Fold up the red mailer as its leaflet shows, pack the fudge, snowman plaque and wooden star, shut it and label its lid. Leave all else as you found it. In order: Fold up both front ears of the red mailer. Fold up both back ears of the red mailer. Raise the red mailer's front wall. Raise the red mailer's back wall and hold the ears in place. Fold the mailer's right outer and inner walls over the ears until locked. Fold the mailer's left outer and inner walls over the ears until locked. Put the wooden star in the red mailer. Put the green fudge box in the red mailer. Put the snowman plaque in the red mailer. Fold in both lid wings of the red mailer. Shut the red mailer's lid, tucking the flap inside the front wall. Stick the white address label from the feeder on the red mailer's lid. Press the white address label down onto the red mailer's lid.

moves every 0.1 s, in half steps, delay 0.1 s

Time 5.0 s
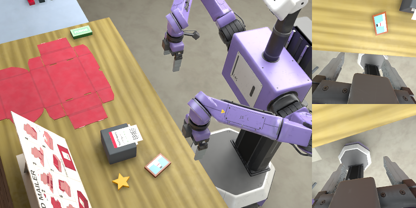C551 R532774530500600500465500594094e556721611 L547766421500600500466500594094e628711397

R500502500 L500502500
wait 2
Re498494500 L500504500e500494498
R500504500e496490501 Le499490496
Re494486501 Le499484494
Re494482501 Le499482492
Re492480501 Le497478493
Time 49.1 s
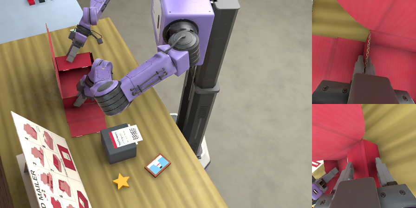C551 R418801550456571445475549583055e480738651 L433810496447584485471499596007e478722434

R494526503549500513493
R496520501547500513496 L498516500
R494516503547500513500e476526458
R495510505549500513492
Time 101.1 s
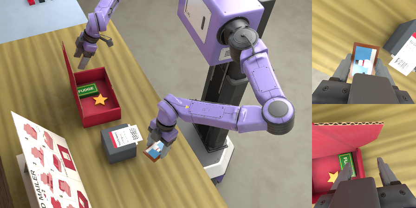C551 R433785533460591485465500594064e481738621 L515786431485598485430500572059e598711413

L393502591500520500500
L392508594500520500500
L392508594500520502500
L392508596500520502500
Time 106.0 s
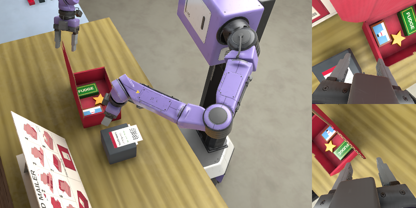C551 R419772541495588453401503516061e479730627 L471786462470594517531493595063e563727419

R486462511496448501500 L490472457506550509500
R485462509496448501500 L477462466506548509500e496498501
R486462511496448501500 L466456470506548509500
R486462511498448500500 L459452475506548509500
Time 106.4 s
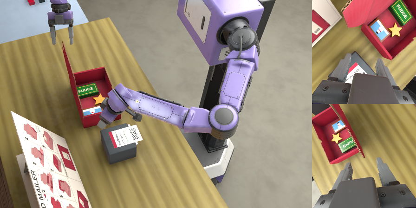C551 R417766542509587452401503487061e476727622 L468780456472592528555492583063e564726419

R488464510498450500500 L453450478504550511500
R491474506498464500500 L451448479504550511500
L451446479504548511497
R498496502 L452446481506548509500
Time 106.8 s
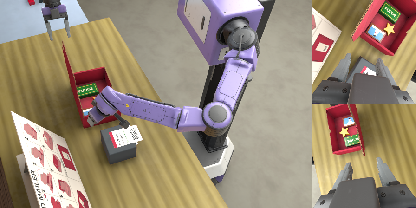C551 R415761544519586454406503466061e474723616 L461772452476590537576493565062e557725421

R500500502500498500500 L452444481506548509500e435490533
L452444481506548509500
L455448480504546509500
L467464486503534507500
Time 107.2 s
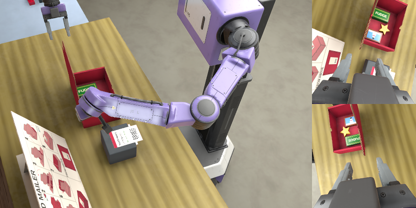C551 R415760544520586454406502465061e474723615 L453763449482587546590496543060e546722426

hold
hold
L500498500
hold
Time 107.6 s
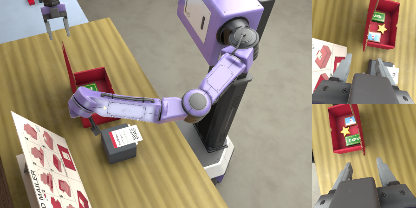C551 R415760544520586454406503465061e474723615 L451761449485586548594497535060e543721429

hold
hold
R508540480500500500495 L494540520500500500497
R515576461500500500479 L487576541500500500480
R523602447e509546472 L482604556e486544525
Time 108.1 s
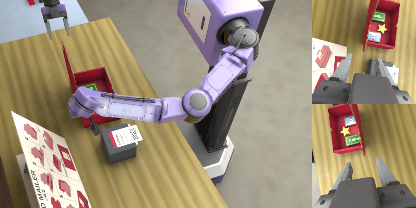C551 R415762543520586454406502465043e474725614 L450762449485586548594497535046e542722430

R521600449 L482602554e487546529
R515570463 L487570537
R509540482 L494538522
hold
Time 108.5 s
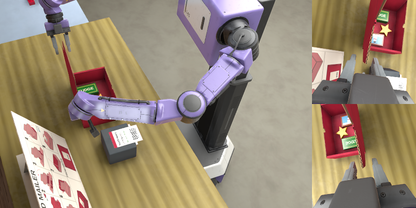C551 R418777535520586454407503465040e475731611 L448777457485586548594497535040e540728433

R502504500
hold
R500502500500500500460 L500502500500500500460
hold
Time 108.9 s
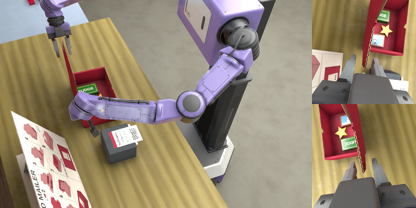C551 R419777535520586454406503465040e475731611 L448777458485586548594497535040e540728433

hold
hold
hold
hold
hold
